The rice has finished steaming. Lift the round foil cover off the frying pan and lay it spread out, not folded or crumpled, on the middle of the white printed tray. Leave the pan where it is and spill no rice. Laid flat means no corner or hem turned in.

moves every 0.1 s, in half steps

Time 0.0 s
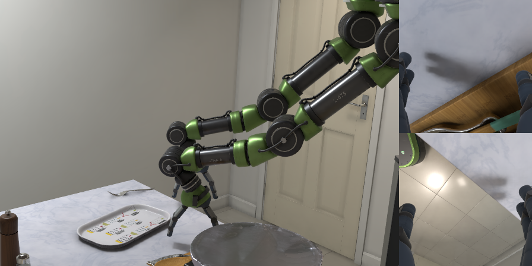C516 R505684713500600500400500506126t500425646i512574647m488574647e569598709 L504684634500600500600500494126t500575645i512426647m488426647e566599613

R503498499t500501500i500499500m500499500 L503498499
R499496493499502502500t500509500i500491500m500491500 L486486498502498505500
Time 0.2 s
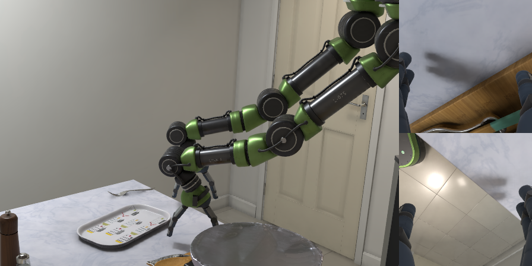C516 R505684713500600500400500506126t500425646i512573647m488573647e569598709 L504684634500600500600500494126t500575645i512426647m488426647e565599613

R490494484499506506500t500512500i500488500m500488500 L457468498503496512500
R483492475498510510500t500511500i500489500m500489500 L432446491504494520500
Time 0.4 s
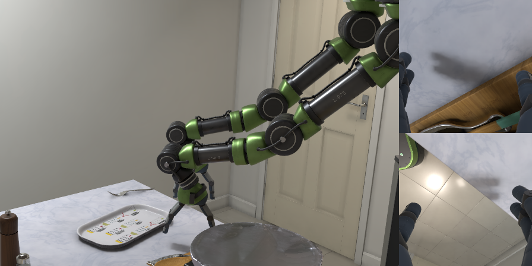C516 R504684712499600500400499507116t500433646i512566647m488566647e569598709 L501682634497600501600503495126t500575645i512426647m488426647e565598612

R482490468496514509500t500510499i500490499m500490499 L416430481506492520500
R483486461494518508500t500511500i500489500m500489500 L413422465504490520500
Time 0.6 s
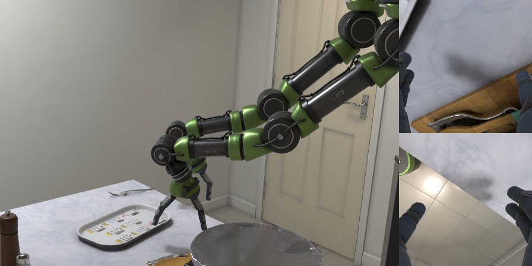C516 R502683708495600498401495513100t500440646i512558647m488558647e569598708 L491675633489599503599511498126t500575645i512426647m488426647e563596612

R484482453492520507500t500511500i500489500m500489500 L412418453504486520500
R485480447490522508500t500512500i500488500m500488500 L417418442503486517500
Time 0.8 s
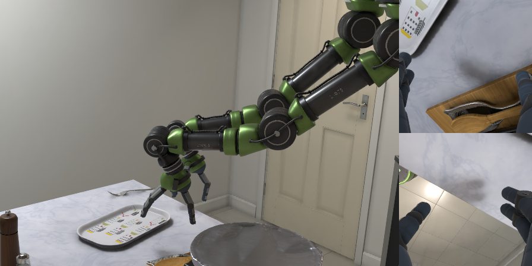C516 R500682705493600497402494518090t500446646i512553647m488553647e569598707 L485669629484599503599515501126t500575645i512426647m488426647e559593609

R482476443488524508500t500511500i500489500m500489500 L420418435503484517500
R484476444488526508500t500511500i500489500m500489500 L426420426503484517500
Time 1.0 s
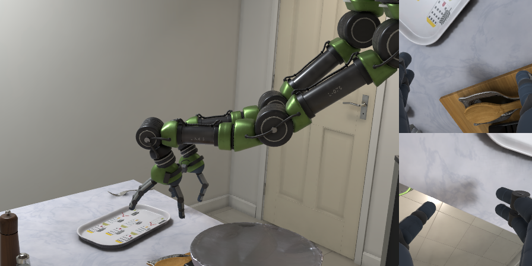C516 R498680700491599494404492526076t500453646i512546647m488546647e570599706 L477662624479598503598520506126t500575645i512426647m488426647e556590607

R484476444487526505500t500511500i500488500m500488500 L430424422501484516500
R486474443485526504500t500512500i500488500m500488500 L435426415501484516500
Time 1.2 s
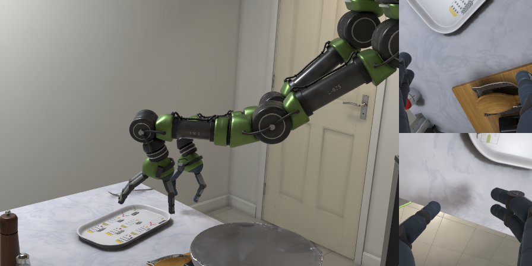C516 R496678693488599490407492536060t500461646i512538647m488538647e571600705 L468653615473596503596527513126t500575645i512426647m488426647e553587603

R489472442484524501500t500504499i500497499m500497499 L440426411500484515500
R493472444485524500500t500513497i500490498m500490498 L444428406500482513500
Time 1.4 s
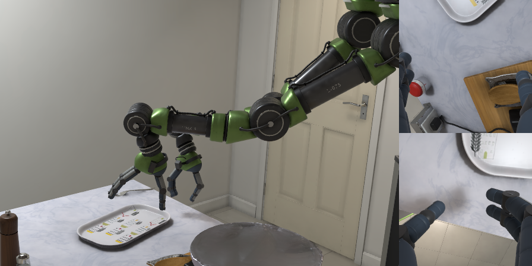C516 R495675688487598487410494543052t500465645i512534646m488534646e571600704 L462646606468595501593531518126t500575645i512426647m488426647e551584599

R496470446483524499500t500503500i500497500m500497500 L450428402500482513500
R498468446481524498500t500512498i500490499m500490499 L456430399500482513500
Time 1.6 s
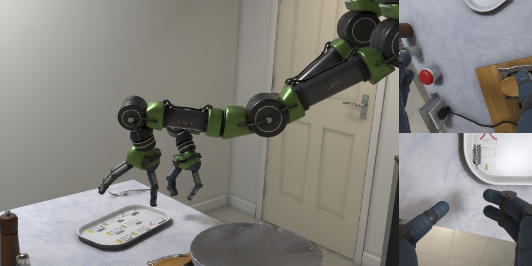C516 R494673683486597483414496551043t500470645i512530646m488530646e572601703 L457640597465594500591534523126t500575645i512426647m488426647e548580595

R501468445482522496500t500498501i500501501m500501501 L462430395499482513500
R504468447481520493500t500497501 L468430393499482513500
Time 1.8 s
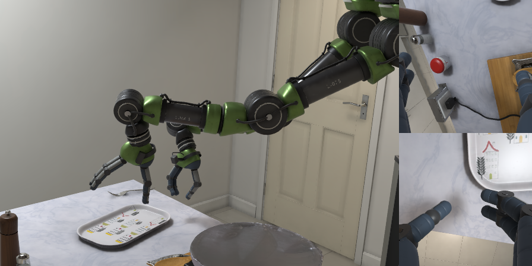C516 R494670677486597478418501557039t500472644i512528646m488528646e573602703 L453634587461592498588538528126t500575645i512426647m488426647e547577590

R506466448479520493500 L473432391498482510500
R509464451479520493500 L477434391498482510500
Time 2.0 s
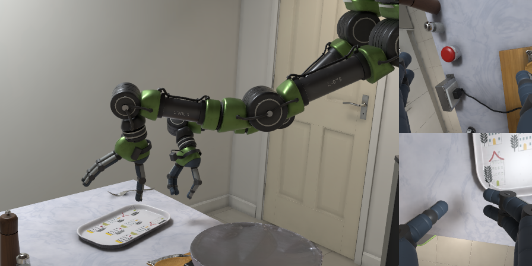C516 R494668674487596474420505560044t500469645i512530647m488530647e574602702 L451629579459591496586540532126t500575645i512426647m488426647e545574586

R511464452478518490500 L483434389498482510500
R515464454479516488500 L490436388498482510500
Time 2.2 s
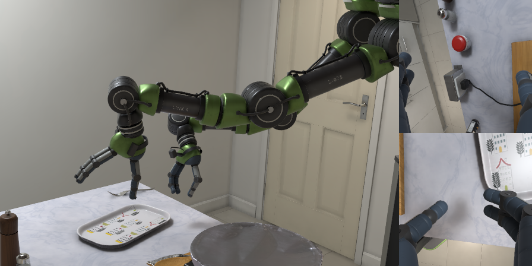C516 R495664668488594468426513565046t500468646i512531647m488531647e575603702 L448622566456589492582544538126t500575645i512426647m488426647e544571581

R516462455479516488500 L493434387498482508500
R518460456479514488500 L499436387498482508500
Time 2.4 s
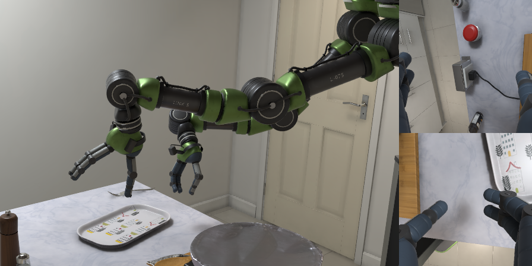C516 R496660663490592462430520568046t500468646i512531647m488531647e576604702 L447616556454588489578546542126t500575645i512426647m488426647e543567576

R520460456477514487500 L503434387498482508500
R522460457475512487500 L510436386497482507500
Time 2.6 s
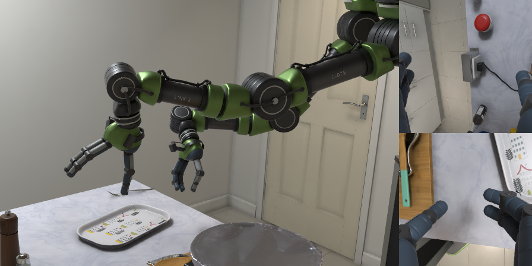C516 R498657659492590456434528569046t500468646i512531647m488531647e577605701 L447611545453587486575548547126t500575645i512426647m488426647e543563570

R525460461476512485500 L512436387497482507500
R526458462476510485500 L519436387497482507500
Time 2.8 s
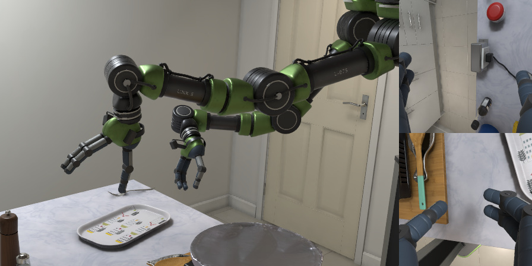C516 R500653655495586450438536569046t500468646i512531647m488531647e579606701 L448605534452586483571550550126t500575645i512426647m488426647e543559565

R529458465476510485500 L522436389497484507500
R531458466476510485500 L527436389497484507500
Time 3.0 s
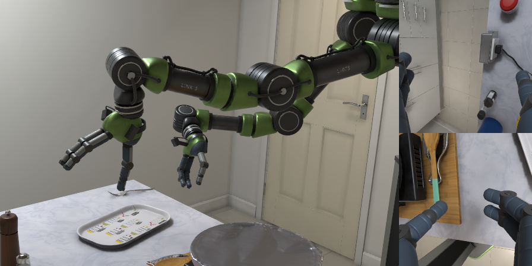C516 R503649651497583444442544568046t500468646i512531647m488531647e580607701 L449599523451585480567552553126t500575645i512426647m488426647e544556560

R533456467476508485500 L531436389497482507500
R534456465476508485500 L537436391497482507500
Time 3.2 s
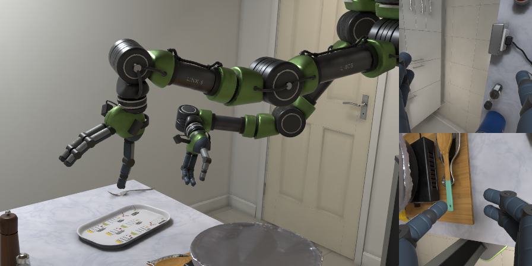C516 R505645648499579438446552566046t500468646i512531647m488531647e582609701 L452594512450583476563554557126t500575645i512426647m488426647e545552555

R537456466476508485500 L540436393495482506500
R539456467477508483500 L544438395495482506500
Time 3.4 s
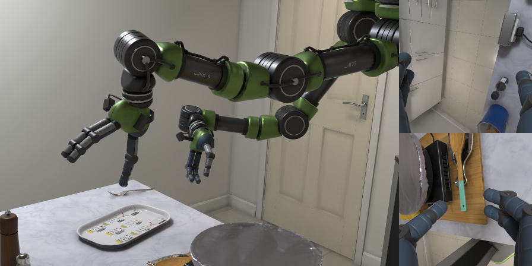C516 R509641644501574433451559564046t500468646i512531647m488531647e585611701 L455588502450582472558555559126t500575645i512426647m488426647e547548550

R542456466477508483500 L547434396495482506500
R544456465477508483500 L553436399497482507500
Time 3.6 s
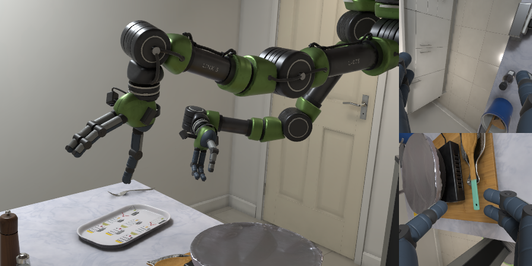C516 R512637641504569428456566561046t500468646i512531647m488531647e588612701 L459582492450581468554557562126t500575645i512426647m488426647e549545546

R547456464476508485500 L557436401495484506500
R549456465476508485500 L558436401495484506500
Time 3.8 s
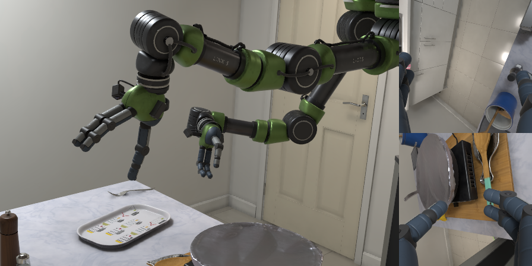C516 R516633637505563423461572557046t500468646i512531647m488531647e592615700 L464577482450579465549559564126t500575645i512426647m488426647e552542541

R549458465477510483500 L562434403495484506500
R550458463478512481500 L565434406495482506500
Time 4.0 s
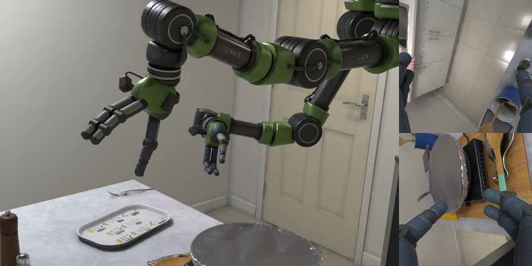C516 R521629634506558418467578553046t500468646i512531647m488531647e596617700 L469571473451578461545561565126t500575645i512426647m488426647e554538537

R552458462480512482500 L570436409495482506500
R553458461480512482500 L573434412495482506500
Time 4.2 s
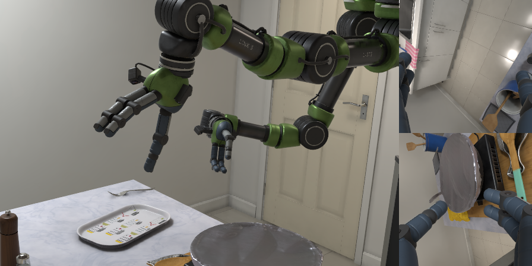C516 R524626631506553416472582550046t500468646i512531647m488531647e602619700 L473567466451577458541562567126t500575645i512426647m488426647e557535533

R552458462482514483500 L575434413496484505500
R554458463482514483500 L578432417494484504500
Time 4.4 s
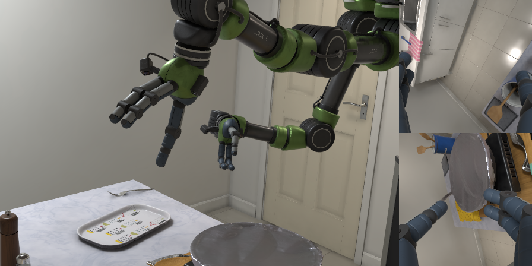C516 R530621626504547412481587545046t500468646i512531647m488531647e607621700 L481559455453575454535564568126t500575645i512426647m488426647e561531529

R553458467482516483500 L580432420493484506500
R551460471484516482500 L583434424493482506500
